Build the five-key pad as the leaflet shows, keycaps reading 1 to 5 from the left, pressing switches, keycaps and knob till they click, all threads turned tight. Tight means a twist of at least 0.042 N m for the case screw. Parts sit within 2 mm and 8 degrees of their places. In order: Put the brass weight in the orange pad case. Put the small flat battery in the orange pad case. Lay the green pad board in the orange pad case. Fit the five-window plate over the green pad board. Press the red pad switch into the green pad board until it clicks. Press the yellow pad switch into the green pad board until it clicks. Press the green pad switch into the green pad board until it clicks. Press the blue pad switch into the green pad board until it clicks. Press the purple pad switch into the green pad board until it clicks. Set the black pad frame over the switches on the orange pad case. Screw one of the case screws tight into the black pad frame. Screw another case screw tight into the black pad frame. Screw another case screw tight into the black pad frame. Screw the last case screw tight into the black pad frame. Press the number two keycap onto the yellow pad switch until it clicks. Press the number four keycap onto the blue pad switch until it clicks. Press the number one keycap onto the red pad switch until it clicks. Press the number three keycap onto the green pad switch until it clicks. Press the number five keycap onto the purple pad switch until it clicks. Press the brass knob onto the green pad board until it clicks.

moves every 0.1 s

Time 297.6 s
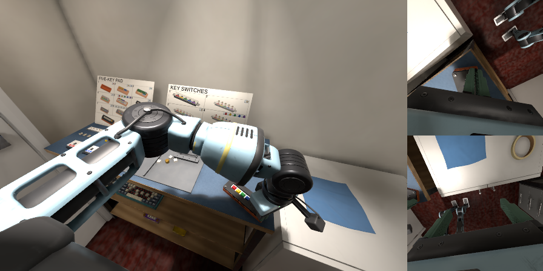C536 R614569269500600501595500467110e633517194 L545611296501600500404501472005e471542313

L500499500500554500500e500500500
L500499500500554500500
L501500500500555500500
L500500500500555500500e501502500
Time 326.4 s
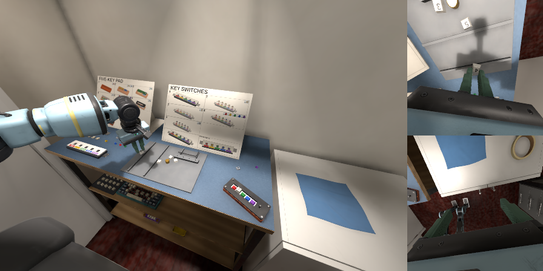C536 R614569269500600501595500467110e633517194 L431604363491599511427501432014e384541302

L550499478499519500500e515494511
L551499478500520499500
L549503477500521500500
L549500478500522500500
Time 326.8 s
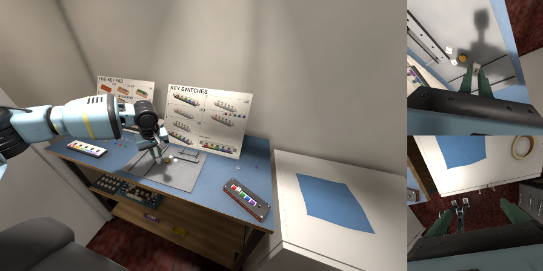C536 R614570269500600501595500467110e633517194 L453605354495599513409501458014e391540307

L551500477500522500500
L550500478500522500500e528496515
L550500478499522500500e529494514
L550500477499522499500e534497514
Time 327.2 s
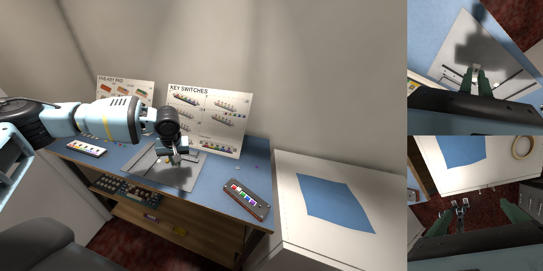C536 R614569269500600501595500467110e633517194 L476604343499599514400500491014e404538314

L550500478500523499500e533497512
L550501478500523500500
L551499478500522500500
L550500477500521499500
